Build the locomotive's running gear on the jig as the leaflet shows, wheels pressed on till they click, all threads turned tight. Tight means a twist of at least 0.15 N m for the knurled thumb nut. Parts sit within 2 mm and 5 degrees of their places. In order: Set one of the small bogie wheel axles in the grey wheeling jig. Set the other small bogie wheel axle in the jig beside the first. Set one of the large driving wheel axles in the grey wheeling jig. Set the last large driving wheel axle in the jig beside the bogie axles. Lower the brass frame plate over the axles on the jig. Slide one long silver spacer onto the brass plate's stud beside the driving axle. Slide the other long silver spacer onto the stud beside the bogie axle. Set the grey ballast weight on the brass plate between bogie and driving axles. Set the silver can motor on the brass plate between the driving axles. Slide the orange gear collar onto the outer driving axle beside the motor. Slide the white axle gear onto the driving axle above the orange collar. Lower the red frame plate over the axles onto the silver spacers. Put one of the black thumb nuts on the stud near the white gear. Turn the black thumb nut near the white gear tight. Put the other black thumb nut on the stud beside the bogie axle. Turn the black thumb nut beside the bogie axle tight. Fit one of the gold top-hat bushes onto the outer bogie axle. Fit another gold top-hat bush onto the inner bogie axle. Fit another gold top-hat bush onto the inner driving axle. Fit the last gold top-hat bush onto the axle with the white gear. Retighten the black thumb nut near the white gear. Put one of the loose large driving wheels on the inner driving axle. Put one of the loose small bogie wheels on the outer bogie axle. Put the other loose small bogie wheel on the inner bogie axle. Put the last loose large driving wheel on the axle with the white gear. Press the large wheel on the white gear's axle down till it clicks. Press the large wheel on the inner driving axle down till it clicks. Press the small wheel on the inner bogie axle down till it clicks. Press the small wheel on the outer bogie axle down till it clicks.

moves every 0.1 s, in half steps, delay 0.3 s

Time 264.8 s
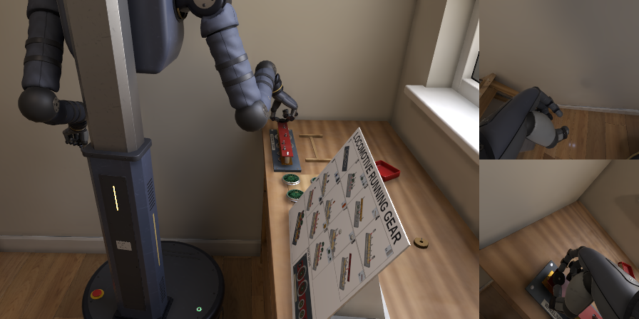C529 R545648596487599496596514523014t514527607i521567609m506545570r490542562l478541556e514606512 L356675584500600500560500420010t515471624i515436626m506456574r490460566l478461559e375592492

Rt504508499i496492498
Rt506509498i494491497
Rt506506499
Rt506505498i496494497
R500502500t507504498
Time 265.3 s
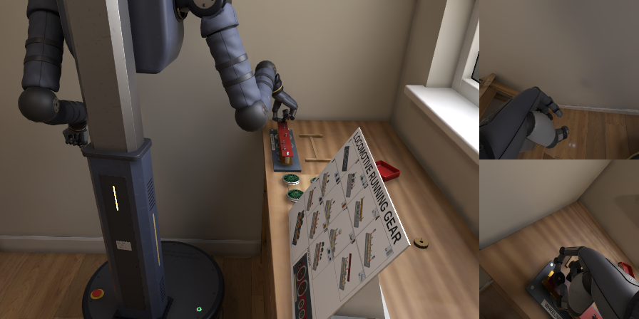C529 R545648596487599496596514522003t506534606i528560608m506545570r490542562l478541556e514606512 L356675584500600500560500420010t515471624i515436626m506456574r490460566l478461559e375592492

Rt507504497i495494496
Rt508504497i495494496
Rt509504497i495494496
Rt508505497i495493496
Rt508505497
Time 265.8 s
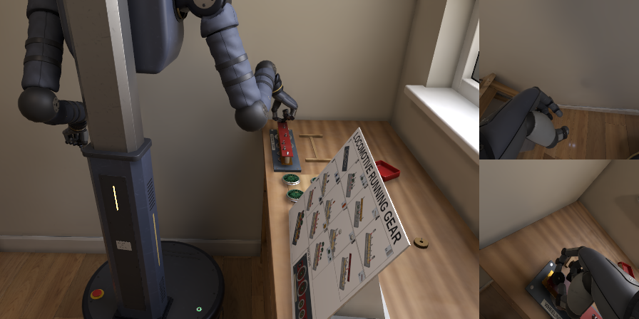C529 R545648596487599496596514523005t509533607i525561609m506545570r490542562l478541556e514606512 L356675584500600500560500420010t515471624i515436626m506456574r490460566l478461559e375592492

hold
Rt502497499i498500499
Rt502496499i499504499
Rt501496500
Rt497498500i503503500
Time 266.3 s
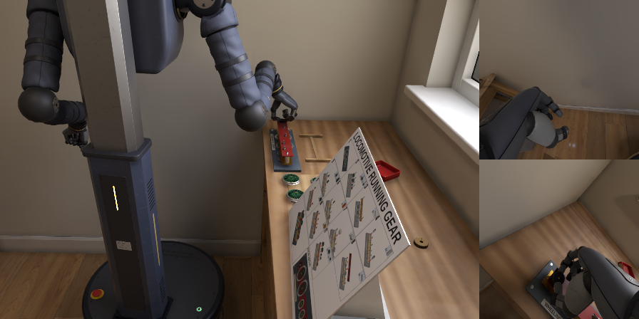C529 R544648595487599496596514523008t517531607i519563609m506545570r490542562l478541556e514606512 L356675584500600500560500420010t515471624i515436626m506456574r490460566l478461559e375592492

Rt492500500i508500500
Rt488502500i511497500
Rt489503500i509495500
Rt495504500i504494500
Rt502507500i498492499
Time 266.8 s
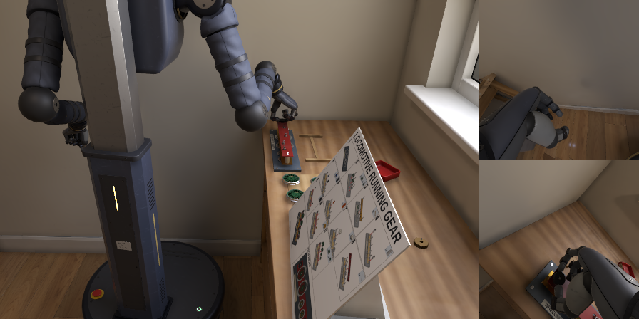C529 R545649596487599496596514523013t512527606i524567608m506545570r490542562l478541556e514606512 L356675584500600500560500420010t515471624i515436626m506456574r490460566l478461559e375592492

Rt506509498i495491497
Rt507507498i495493497
hold
Rt507505498
Rt507505498i495495497
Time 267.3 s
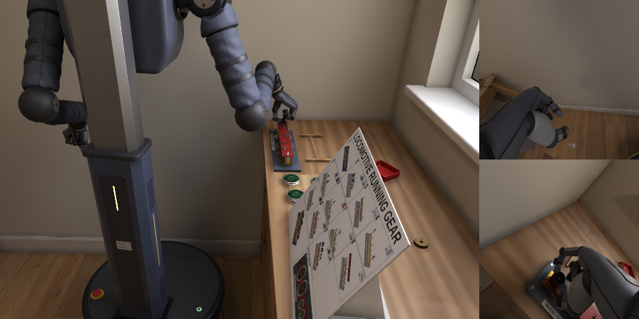C529 R545649596487599496596514522003t506534606i528559608m506545570r490542562l478541556e514606512 L356675584500600500560500420010t515471624i515436626m506456574r490460566l478461559e375592492

Rt508505498
Rt508505497i494494496
Rt508505496i495494496
Rt508505496
Ri498492496
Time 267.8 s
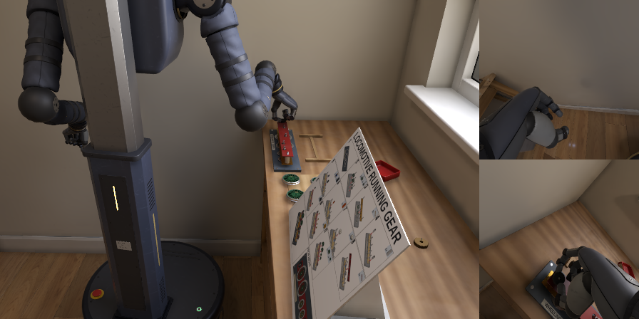C529 R544648596487599496596514523005t510533607i524562609m506545570r490542562l478541556e514606512 L356675584500600500560500420010t515471624i515436626m506456574r490460566l478461559e375592492

Rt502497500i498499500
Rt502497500i499502500
Rt501496500i500504500
Rt499497500i502503500
Rt494499500i506501500
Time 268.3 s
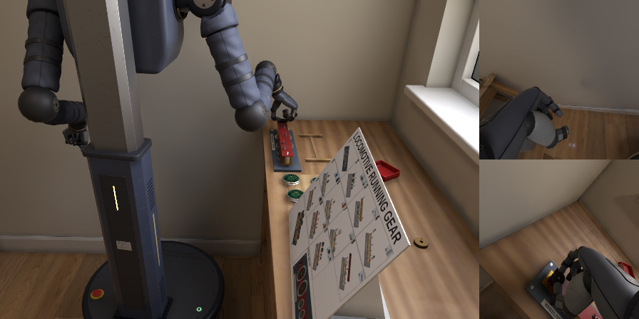C529 R545648596487599496596514523009t517530607i518564609m506545570r490542562l478541556e514606512 L356675584500600500560500420010t515471624i515436626m506456574r490460566l478461559e375592492

Rt489501500i510498500
Rt488503500i511496499
Rt492504500i506495499
Rt499506499i500493498
Rt505509499i496491498
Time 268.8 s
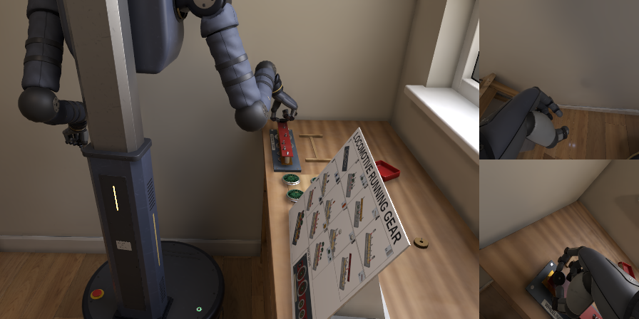C529 R545649596487599496596514522013t509528607i526566609m506545570r490542562l478541556e514606512 L356675584500600500560500420010t515471624i515436626m506456574r490460566l478461559e375592492

Rt507509498i495491498
Rt506505499i495494498
Rt506505498
Rt507504497i495495496
Rt508505497
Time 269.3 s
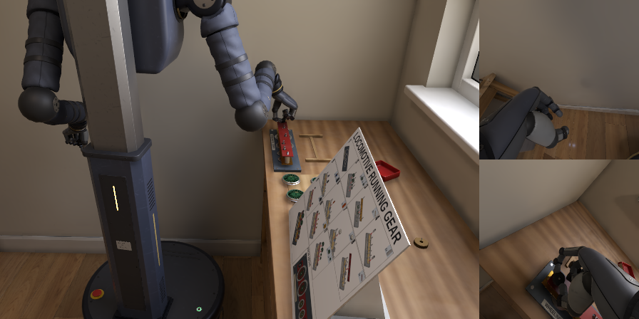C529 R545648596487599496596514522002t506534607i529559609m506545570r490542562l478541556e514606512 L356675584500600500560500420010t515471624i515436626m506456574r490460566l478461559e375592492

Rt508505497i495495496
Rt509505496i495494496
Ri495493496
Rt507505497
Ri499492497
